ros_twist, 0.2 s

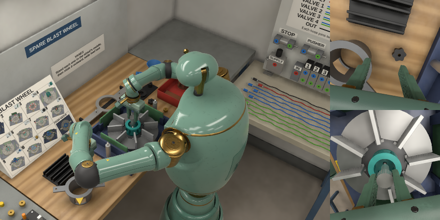R 395 -35 113, 0 0 -100, 100 -9 0, 28. L 431 297 91, 1 -1 -100, -12 -99 1, 54. Base. Camera -318 1110 1438, 31 -66 -69, -88 -47 5

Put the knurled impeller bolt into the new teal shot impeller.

right_twist: {linear: {x: -0.004, y: 0.002, z: -0.055}, angular: {x: 0.00, y: 0.00, z: 0.00}}
right_gripper: {position: 0.000}
left_twist: {linear: {x: 0.000, y: 0.000, z: 0.000}, angular: {x: 0.00, y: 0.00, z: 0.00}}
left_gripper: {position: 0.054}
cmd_vel: {linear: {x: 0.000, y: 0.000}, angular: {z: 0.00}}
